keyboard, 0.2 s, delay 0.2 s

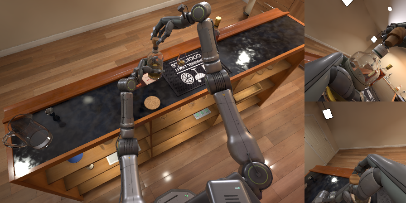R 14 608 768, -59 70 -41, -47 11 88, 28, tips 18 33 147, 25 79 149, 4 80 149, -15 73 145, -33 75 130. L 32 786 770, 93 21 29, 30 0 -95, 88, tips 17 -2 150, 24 -118 150, 4 -98 149, -15 -104 145, -33 -110 129. Camera 967, -1 84 55, 100 1 0

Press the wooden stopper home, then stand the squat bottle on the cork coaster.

R> d1 f4 w2 x15 L> x15 index 0 -2 1 ring 0 5 0
